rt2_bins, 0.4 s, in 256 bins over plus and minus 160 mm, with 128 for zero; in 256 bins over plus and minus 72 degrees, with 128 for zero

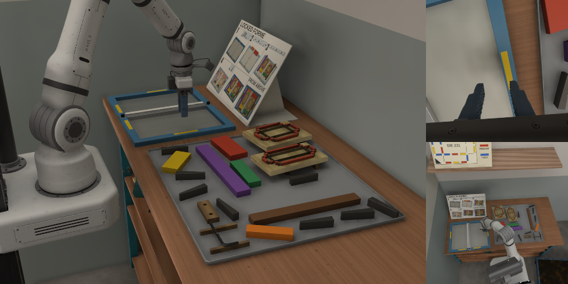R 457 224 85, -1 1 -100, -17 -99 -1, 37. Base. Camera -35 -1199 692, 35 83 -43, 92 -39 -1

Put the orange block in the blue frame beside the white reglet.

0 127 53 129 128 128 122 169 128 128 128
